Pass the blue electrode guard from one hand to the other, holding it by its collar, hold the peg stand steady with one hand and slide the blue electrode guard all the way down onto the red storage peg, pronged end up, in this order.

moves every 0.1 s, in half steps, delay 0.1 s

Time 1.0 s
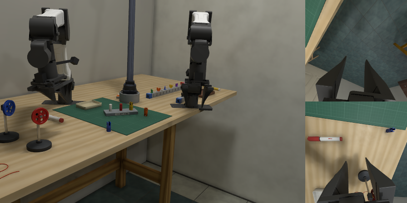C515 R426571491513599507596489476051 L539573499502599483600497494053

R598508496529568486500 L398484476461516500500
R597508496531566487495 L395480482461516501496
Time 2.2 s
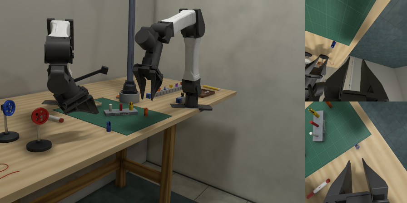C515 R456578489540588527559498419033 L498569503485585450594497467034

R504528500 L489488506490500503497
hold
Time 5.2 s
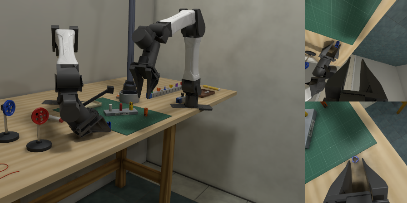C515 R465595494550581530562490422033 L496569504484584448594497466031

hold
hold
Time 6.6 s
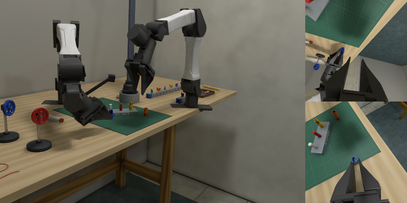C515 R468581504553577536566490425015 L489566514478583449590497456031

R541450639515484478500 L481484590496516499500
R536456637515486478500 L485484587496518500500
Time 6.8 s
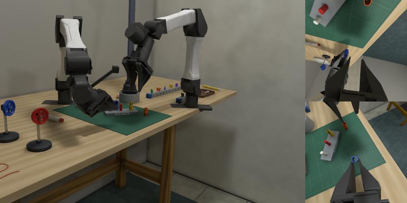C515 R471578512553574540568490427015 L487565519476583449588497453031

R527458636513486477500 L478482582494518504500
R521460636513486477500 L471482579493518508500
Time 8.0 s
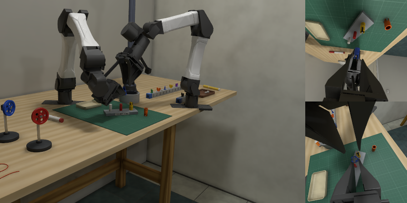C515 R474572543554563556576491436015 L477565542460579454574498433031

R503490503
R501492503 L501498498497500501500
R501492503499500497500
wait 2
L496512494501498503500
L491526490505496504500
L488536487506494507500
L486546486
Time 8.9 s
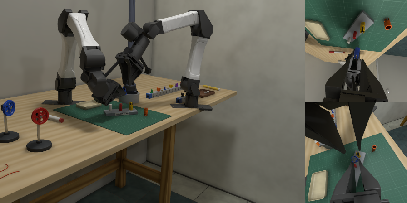C515 R474572543554563556576491436015 L477565541460579453575499434031

L488550487
L488548491505496504500
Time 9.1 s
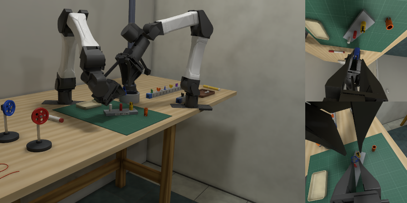C515 R474572543554563556576491436015 L477567540460579453576500435031

L491540494
L493532495503498503500
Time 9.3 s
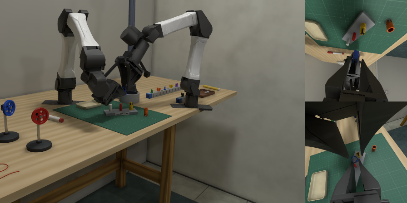C515 R474572543554563556576491436015 L476569540460579454576500435031

L496526499504498501500
hold
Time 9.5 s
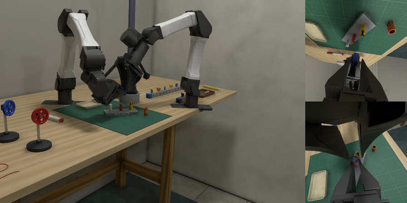C515 R474572543554563556576491436015 L476571540460579454576501435031

L498518499
L500518500
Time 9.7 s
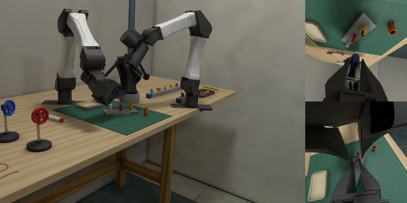C515 R474572543554563556576491436015 L476572539459579454576501435031

hold
hold
L502514501
L502510501
L502510501503500499500
hold
hold
L495508496500500500500
L490506492499500502500
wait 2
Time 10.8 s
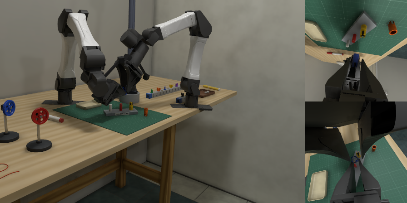C515 R474572543554563556576491436015 L476572539459579454576501435031

L491506494
hold
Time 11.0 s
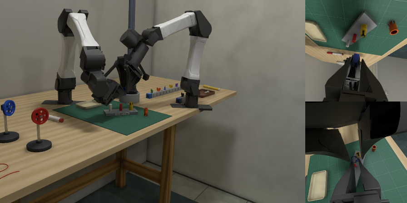C515 R474572543554563556576491436015 L475572539459579454576501435031

L493506495
hold
hold
L495506496
L497504497
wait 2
L497504497500500500482
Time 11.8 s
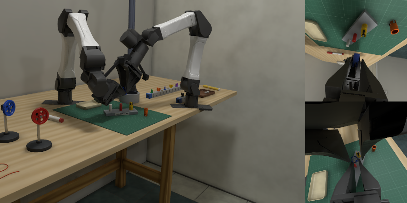C515 R474572543554563556576491436015 L475572539459578453576502435031

hold
hold
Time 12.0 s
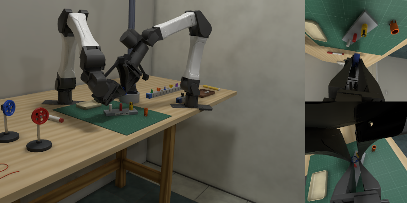C515 R474572543554563556576491436015 L475572539459578454576502435016

hold
hold
L499504497500500500497
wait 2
R501492503499500497517
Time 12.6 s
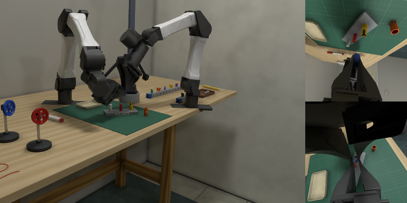C515 R474572543554563556576491436015 L475572539459578454576502435015

hold
hold
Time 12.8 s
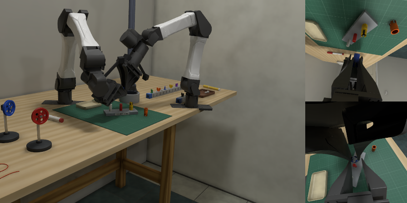C515 R474572543554563556576491436032 L475572539459578454576502435015

hold
R486494497497502501504 L507496505501494498500
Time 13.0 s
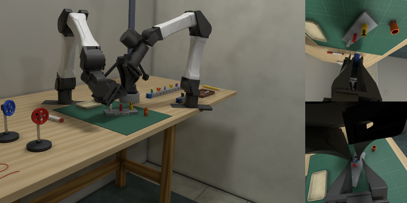C515 R474572543554563556576491436032 L475572539459578454576502435015

R458498486497506507500 L519480516503480497500
R436504472493516512510 L529476525505466493500
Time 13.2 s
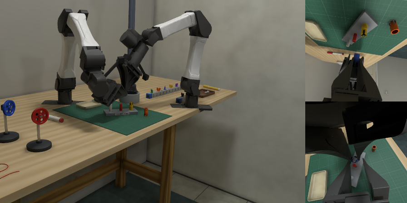C515 R474572543554563556576491436036 L475572539459578454576502435015

R419510459487528516500 L534484529506450490500
R411520458483540521510 L528488526504442489500
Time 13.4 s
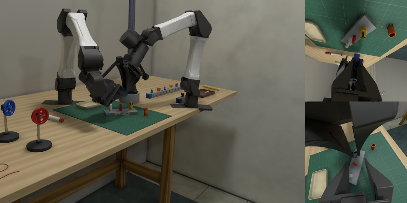C515 R471572541555564553574492433046 L477572541462580453579501439015

R416526467480548522500 L520496519501434492500
R427538473478554522510 L516508513499430493500
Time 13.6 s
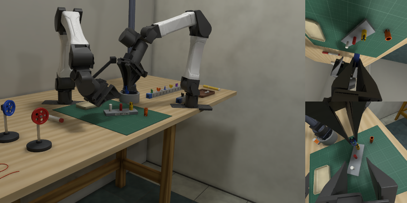C515 R463573538557568545566493426056 L478570543469581450586501449015

R436550477477558519500 L513518510495430491500
R452564481478558517505 L510518506490430494500
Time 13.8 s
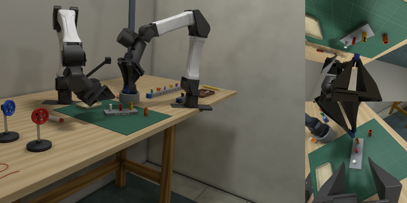C515 R460574537559571538560493420066 L478571544475581447591500458015

R473578487481552514500 L506510502484432496500
R489582496 L500502496478434500500
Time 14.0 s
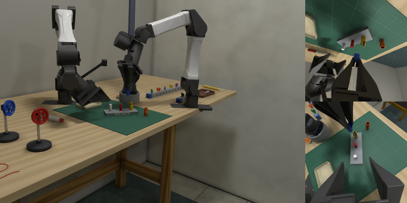C515 R456578538560575529551492414071 L478573545484581444595498470015

R499576502493526508500 L497498490473436504500
R503560503498514506500 L496496490467438506500
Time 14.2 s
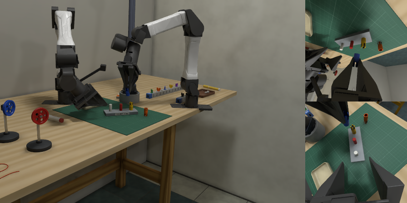C515 R455584540560577523544493410071 L478573546492580440598497482015

R503538503499506504500 L497494492463440507500
R503522503 L495490496458444509500
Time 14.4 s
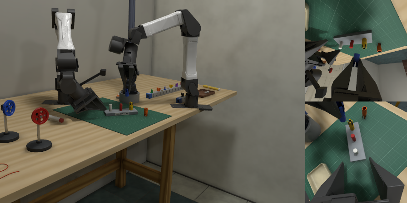C515 R455587540560577521541493409071 L477573546498576435600497493015

L493484497454448514500
L487482495449454519500
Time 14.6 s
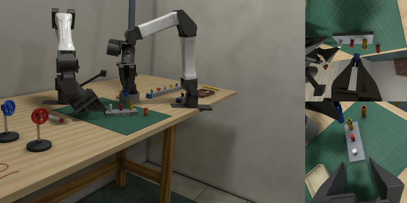C515 R455588540560577520541492409071 L476574546504572430600498504015

L479484487447458526500
L475498475449464529500
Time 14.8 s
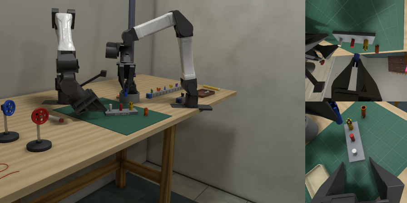C515 R455588540560577520541492409071 L476573547509565425599502513015

L481518462457470528500
L488528461466478521500
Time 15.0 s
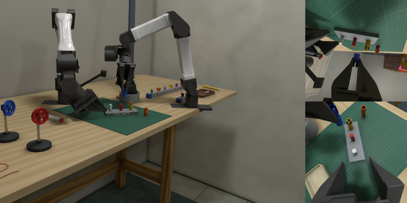C515 R455588540560577520541492409071 L474574546512557419597510521015

L499530470478486511500
L506528481488492502500
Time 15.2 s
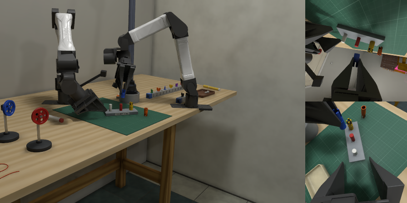C515 R455588540560577520541492409071 L473574544512554417596515523015

hold
hold
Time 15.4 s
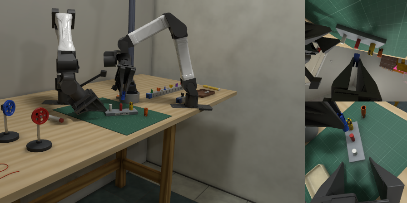C515 R455588540560577520541492409071 L473576544513552416596516525015

hold
hold
R499510504 L504508491
L503504493
L503504493496500499500
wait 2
R505516504502500501500 L502504494500502500500
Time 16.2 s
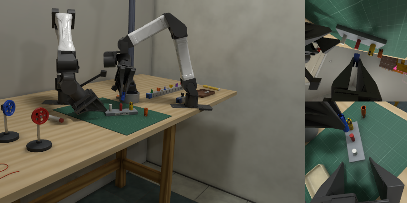C515 R455588540560577520541492409071 L473576543513552416596516525015

R509522504500502500496 L501506496504504501500
R516530504 L500508494504506501500
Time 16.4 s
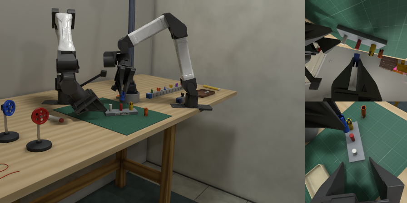C515 R455588540560577520541492409071 L473577543513552416596516525015

R519534506 L500506489505508504500
R517532507500500500500 L500504489
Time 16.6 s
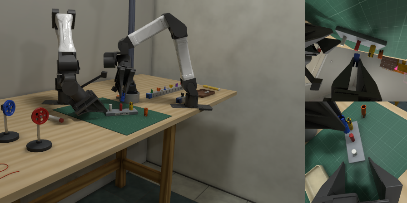C515 R456590540560577520541491409067 L473578543513553416596515524015

R513528505 L502500490
R507522503500500500500
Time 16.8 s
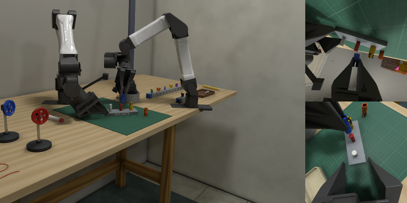C515 R457592541560577520541492409067 L474578542512553416596515523015

hold
hold
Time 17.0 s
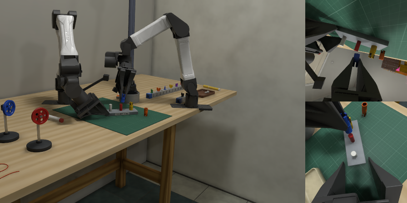C515 R458592541561577520541491409067 L474578542510553416596516522015

R500510504502502501480
hold
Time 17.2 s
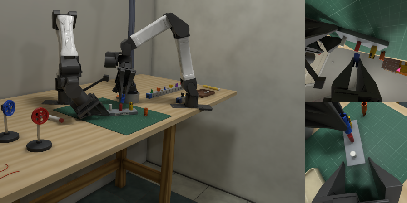C515 R458593540561577519541490409066 L473579542510553416596516522015

hold
hold
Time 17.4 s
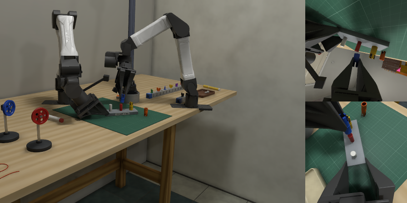C515 R458593540561577519541490409050 L473579542510553416596516521015

hold
R500510506504500501496
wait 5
L505510498499498504500
L505524498495496502500
L507536503501496498500
L503542508508498497500
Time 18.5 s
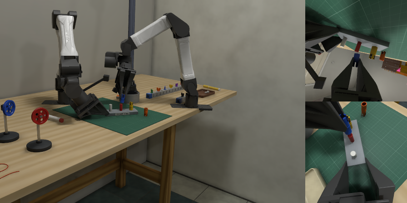C515 R458593540561577519541490409050 L473579542510553416596516521015

L486532503507498503500
L469520496506496511500
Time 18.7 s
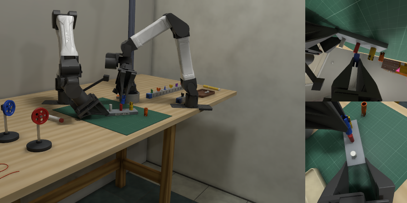C515 R458593540561577519541490409050 L474580542510553416596517522015

L459518494505498515500
L454518492
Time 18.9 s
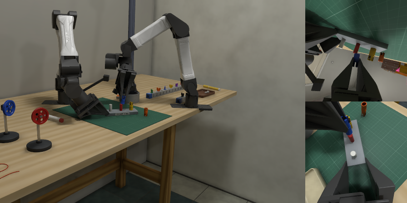C515 R458593540561577519541490409050 L474580542510553416596516522015

L455518493506500513500
L465518495
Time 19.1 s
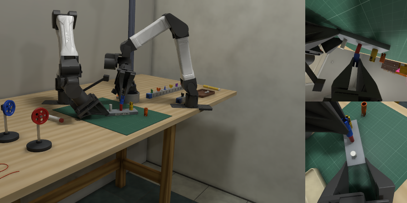C515 R458593540561577519541490409050 L472581541510553416596517523015

hold
hold
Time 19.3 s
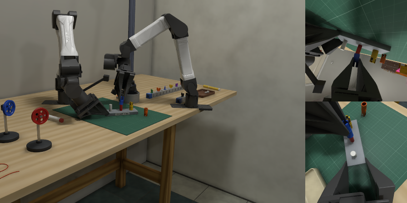C515 R458593540561577519541490409050 L472581541510553416596517522015

L470514499
hold
hold
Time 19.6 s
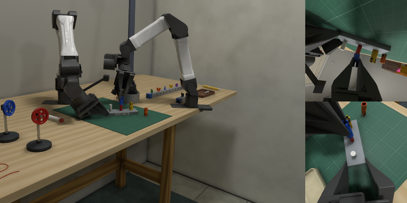C515 R458593540561577519541490409050 L472581541510553416596516522015

L481518503515498500500
L493524508523498486500
L500528511531498471500
L510536513535498460500
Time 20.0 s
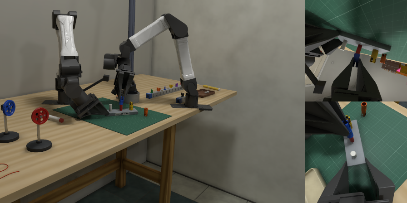C515 R458593540561577519541490409050 L472581541511554416596515522015

L520550514533500460500
L527564517529500466500
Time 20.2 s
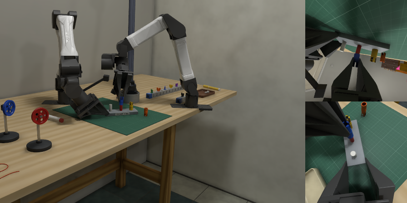C515 R458593540561577519541490409050 L472581541515557419597508523015

L519568516522500478500
L507564514515500489500
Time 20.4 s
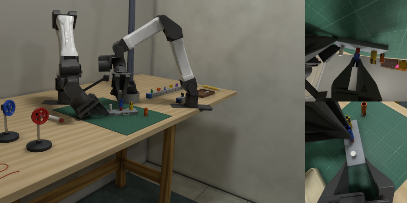C515 R458593540561577519541490409050 L472585541520560422597500524015

L506568517516500493500
L509572521517500494500
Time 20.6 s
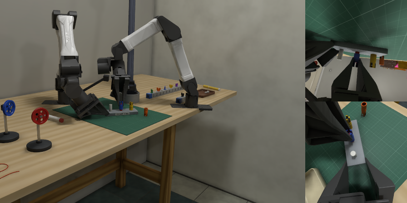C515 R458593540561577519541490409050 L472586541520560423597498524015

L514570525518500492500
L517572526521500491500
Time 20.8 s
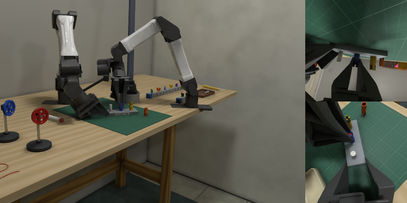C515 R458593540561577519541490409050 L472588541520561423597498524015

hold
L520572525521498491500
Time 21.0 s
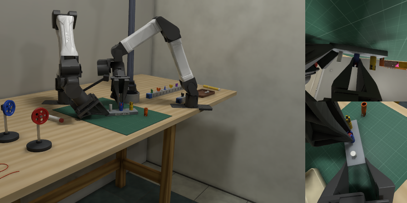C515 R458593540561577519541490409050 L472588541520560423597498524015

hold
hold
